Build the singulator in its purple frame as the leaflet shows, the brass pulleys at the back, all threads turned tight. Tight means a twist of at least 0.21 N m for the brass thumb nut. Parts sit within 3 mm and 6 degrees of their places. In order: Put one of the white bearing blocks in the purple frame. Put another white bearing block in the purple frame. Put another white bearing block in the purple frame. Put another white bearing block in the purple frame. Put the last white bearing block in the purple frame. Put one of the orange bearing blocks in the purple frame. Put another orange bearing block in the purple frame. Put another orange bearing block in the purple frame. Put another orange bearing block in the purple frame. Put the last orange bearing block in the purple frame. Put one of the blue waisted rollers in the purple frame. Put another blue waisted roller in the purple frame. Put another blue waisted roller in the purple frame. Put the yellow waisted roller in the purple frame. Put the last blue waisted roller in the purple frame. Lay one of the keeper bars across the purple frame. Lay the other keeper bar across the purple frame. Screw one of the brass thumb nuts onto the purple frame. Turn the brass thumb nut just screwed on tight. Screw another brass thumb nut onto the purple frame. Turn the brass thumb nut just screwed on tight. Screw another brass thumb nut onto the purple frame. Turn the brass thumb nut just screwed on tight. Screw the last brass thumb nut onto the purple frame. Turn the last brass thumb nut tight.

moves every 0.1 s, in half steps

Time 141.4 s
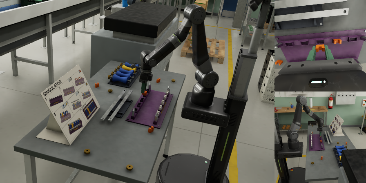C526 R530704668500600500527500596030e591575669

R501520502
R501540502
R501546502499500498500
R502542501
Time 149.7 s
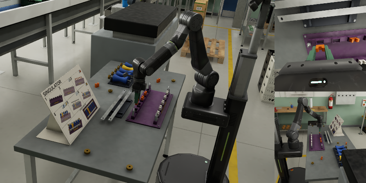C526 R520704632500600500528500596030e584581652

hold
R502518499
R501540502
R501546502498500501500
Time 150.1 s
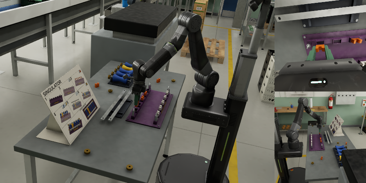C526 R520708632500600500528500596030e581583651

R501540502
R502530501
R502524501
R502512501
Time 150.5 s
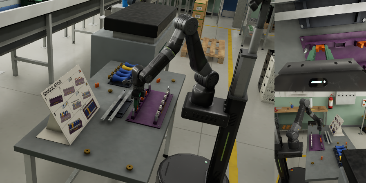C526 R520716632500600500528500596030e577586648

hold
hold
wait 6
R502498499500500500511
hold
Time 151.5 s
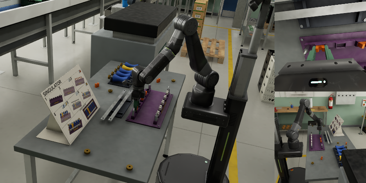C526 R520716632500600500528500596030e577587648

hold
hold
hold
hold
R502488501
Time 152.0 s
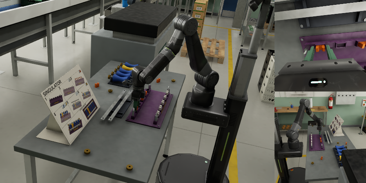C526 R520716632500600500528500596041e577587648

R502470501
R500446506
R493422512500504500500
R480422531500506500500
